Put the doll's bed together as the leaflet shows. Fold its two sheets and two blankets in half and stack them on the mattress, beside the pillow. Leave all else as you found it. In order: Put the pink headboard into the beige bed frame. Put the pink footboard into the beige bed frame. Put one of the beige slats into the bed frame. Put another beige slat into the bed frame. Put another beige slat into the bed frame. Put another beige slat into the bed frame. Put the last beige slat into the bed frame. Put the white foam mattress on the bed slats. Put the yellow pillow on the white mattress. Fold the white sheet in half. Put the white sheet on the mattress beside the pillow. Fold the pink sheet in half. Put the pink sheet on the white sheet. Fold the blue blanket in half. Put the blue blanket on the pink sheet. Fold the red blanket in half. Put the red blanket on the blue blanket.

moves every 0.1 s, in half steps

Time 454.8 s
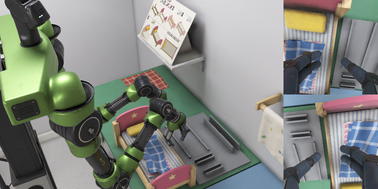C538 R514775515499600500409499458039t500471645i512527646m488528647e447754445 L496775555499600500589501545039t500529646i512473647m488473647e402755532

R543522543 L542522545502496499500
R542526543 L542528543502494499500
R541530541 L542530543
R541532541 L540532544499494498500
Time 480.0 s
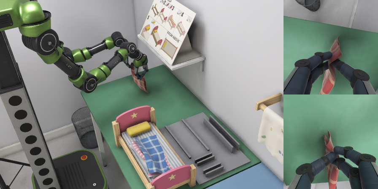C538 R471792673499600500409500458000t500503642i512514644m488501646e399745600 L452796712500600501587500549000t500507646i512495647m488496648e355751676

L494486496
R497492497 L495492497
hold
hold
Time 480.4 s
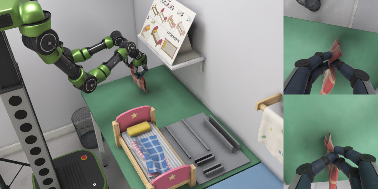C538 R470791673499600500409499458000t500503642i512514644m488501646e399746600 L451794711500600501587500549000t500507646i512495647m488496648e355751676

hold
hold
hold
hold
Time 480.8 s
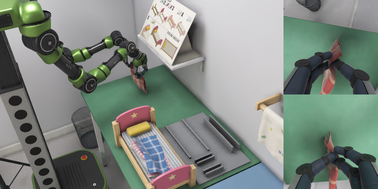C538 R470791673499600500409499458000t500503642i512514644m488501646e399746600 L451794711500600501587500549000t500507646i512495647m488496648e355751676

R499498498501500497500
hold
hold
R497498499500500500500
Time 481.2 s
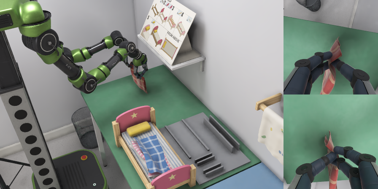C538 R470791673500600501409500458000t500503642i512514644m488501646e398746599 L451794711500600501587500549000t500507646i512495647m488496648e355751676

hold
L497496497
R497498497
R496494495 L496494495
R494492494 L494490494
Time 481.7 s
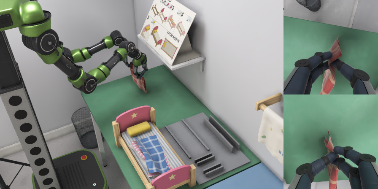C538 R470791673500600501409500458000t500503642i512514644m488501646e398746599 L451794711500600501587500549000t500507646i512495647m488496648e354752676

R493488492 L491486492
R491484490 L488484489
R488480489 L487482487
R485476486 L485478486
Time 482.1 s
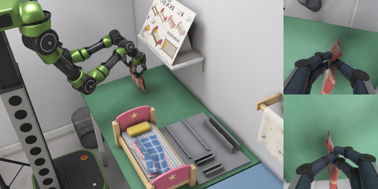C538 R468788671500600501409500458000t500503642i512514644m488501646e397747598 L449791710500600501587500549000t500507646i512495647m488496648e353752676

R484474484 L484474484
R484472482 L482470483
R482472483 L479470480
R481470481 L479470480
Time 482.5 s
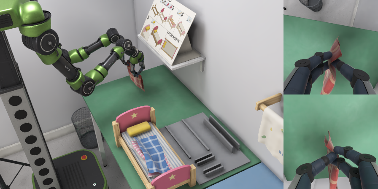C538 R466784669500600501409500458000t500503642i512514644m488501646e396748596 L446787707500600501587500549000t500507646i512495647m488496648e351753674

R479470482 L477470480498500501500
R479472482 L479470480
R479474480 L477472480
R479474480 L476474478
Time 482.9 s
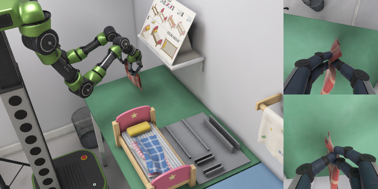C538 R463779666500600501409500458000t500503642i512514644m488501646e394749594 L443782704500600500587500549000t500507646i512495647m488496648e349753673

R479472480499500498500 L476474478
R479474480 L476474478
R478476478 L476474478
R478476478 L476474478
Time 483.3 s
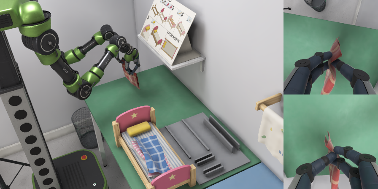C538 R459775662501600501409501458000t500503642i512514644m488501646e392750592 L439778700500600500587500549000t500507646i512495647m488496648e346754672

R476474478 L475474477
R476474478 L475474477
R476476478 L475476477
R479478480 L476478478
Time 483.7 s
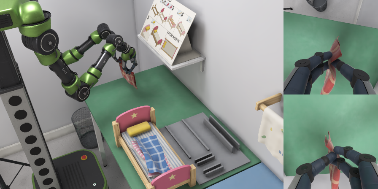C538 R455771659501600501409501458000t500503642i512514644m488501646e389751590 L435774697500600500587500549000t500507646i512495647m488496648e344755671

R481480481 L477480480
R482482483 L480482483
R484484484 L485484486
R487488487 L487486487
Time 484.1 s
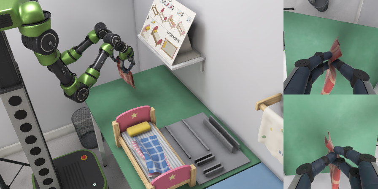C538 R453769657501600501409501458000t500503642i512514644m488501646e388752589 L432771694500600500587500549000t500507646i512495647m488496648e342755670

R491490490 L491488490
R494492494 L491492492
hold
hold
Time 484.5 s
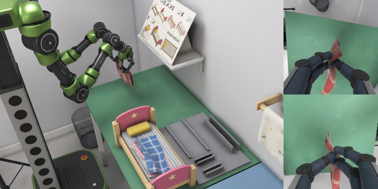C538 R452767655501600500409501458000t500503642i512514644m488501646e388752588 L431770693500600500587500549000t500507646i512495647m488496648e341755670

R497498499
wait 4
R497500499
hold
hold
hold
R497492499e503492501 L497492499e500494500
R497480499e503480503 L497480499e500482500
R500462500e503464503 L497462499e500466500
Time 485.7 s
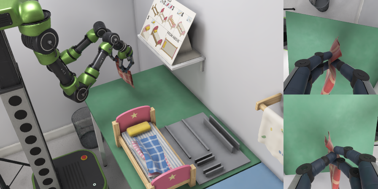C538 R451766656501600500409501458000t500503642i512514644m488501646e388751588 L431768693500600500587500549000t500507646i512495647m488496648e341754670

R499448498e504452505 L499448498e503454501
R499434498e506446506 L499434498e507446502
R497436499e504444505 L499436498e504446501
R497440499e503444503 L497440499e503446501
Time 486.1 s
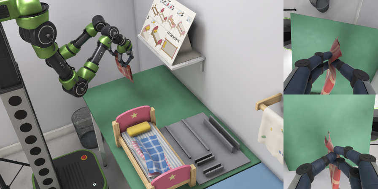C538 R452755656501600500409501458000t500503642i512514644m488501646e388743589 L431758693500600500587500549000t500507646i512495647m488496648e342746670

R497446499e501446502 L497446499e500446500
R497444499e503446501 L497444499e500446500
R497446499e503446501 L499446498e500446500
R499446498e503446501 L499444498e500446500
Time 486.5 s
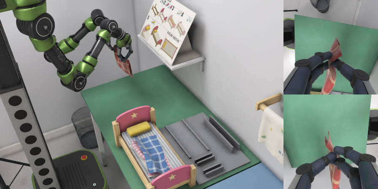C538 R451746656501600500409501458000t500503642i512514644m488501646e388734589 L431749693500600500587500549000t500507646i512495647m488496648e342737670

R499446498e503446501 L499444498e500446500
R499446498e503446501 L497444499e500446500
R497448499e501446502 L497448499e498446501
R497458499e499448496 L497458499e494448500
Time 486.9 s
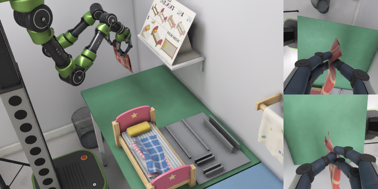C538 R452738656501600500409501458000t500503642i512514644m488501646e388725589 L431740693500600500587500549000t500507646i512495647m488496648e342728670

R497472499e499462496 L499474498e494462500
hold
hold
hold
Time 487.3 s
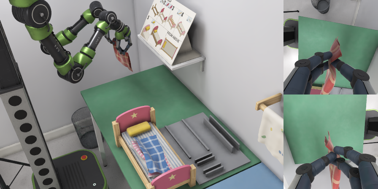C538 R451735656501600500409501458000t500503642i512514644m488501646e388720588 L431738693500600500587500549000t500507646i512495647m488496648e341723670

hold
hold
R497498499
hold
L497498499
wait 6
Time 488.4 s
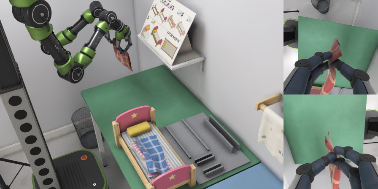C538 R452735656501600500409501458000t500503642i512514644m488501646e388720588 L431738693500600500587500549000t500507646i512495647m488496648e341723670

B500497500
B499491500
B498484500
B497477500
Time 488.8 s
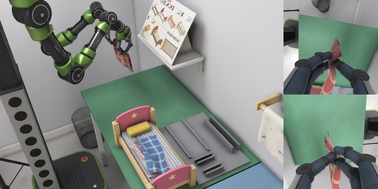C538 R453735652501600500409501458000t500503642i512514644m488501646e389720585 L432738689500600499587501549000t500507646i512495647m488496648e342723667

B497471500
B496465501
B495459501
B494454501
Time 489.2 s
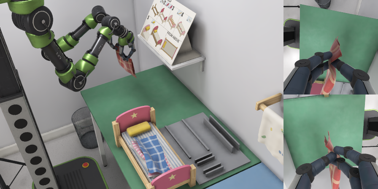C538 R458735636501600500409501458000t500503642i512514644m488501646e393720570 L437738673500600500587500549000t500507646i512495647m488496648e347723652

B494450500
B494446500
B493441501
B493438501
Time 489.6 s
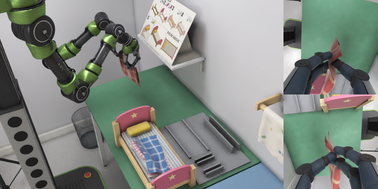C538 R465735613501600500409501458000t500503642i512514644m488501646e400720548 L444738650500600500587501550000t500507646i512495647m488496648e353723629

B493435501
B492433500
B492431500
B492431501
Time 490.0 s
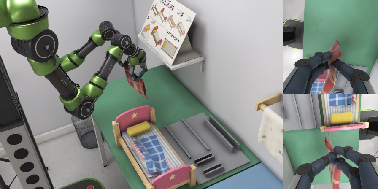C538 R474735584501600500409501457000t500503642i512514644m488501646e409720520 L453738621500600500587500550000t500507646i512495647m488496648e362723601

B492430501
B492431501
B492432501
B492433501
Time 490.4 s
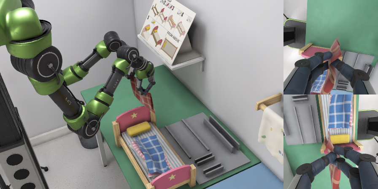C538 R483735555501600500410501457000t500503642i512514644m488501646e418720491 L462738592500600500587500550000t500507646i512495647m488496648e371723572

B492435500
B493438500
B493442501
L497498503499500498500 B494446501
